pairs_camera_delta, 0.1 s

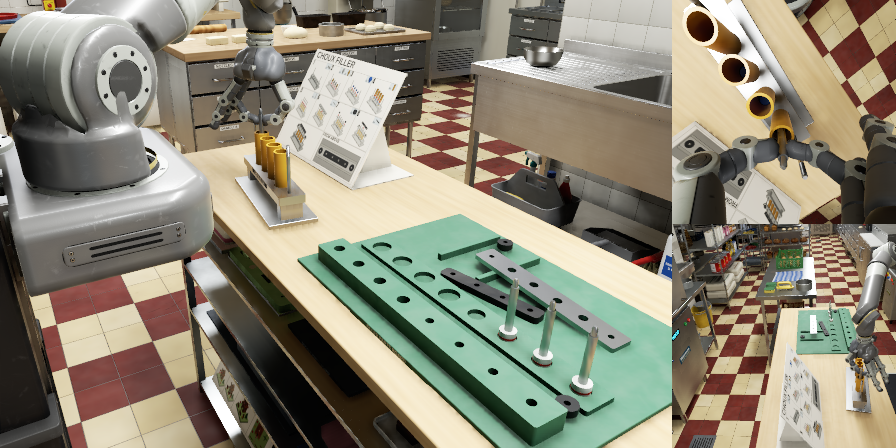R -175 -232 1329, -5 89 44, -97 -15 18, 5, tips 0 -17 157, 30 100 175, 0 12 160, -30 103 173. Base. Camera 1375, 0 -90 -44

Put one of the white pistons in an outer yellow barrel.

position x=+0 y=+0 z=+0 grip=-5 thumb thumb_x=+0 thumb_y=+0 thumb_z=+0 index index_x=+0 index_y=+0 index_z=+0 middle middle_x=+0 middle_y=-2 middle_z=-1 ring ring_x=+0 ring_y=+0 ring_z=-1 | base forward=+0 left=+0 turn_left=+0.0
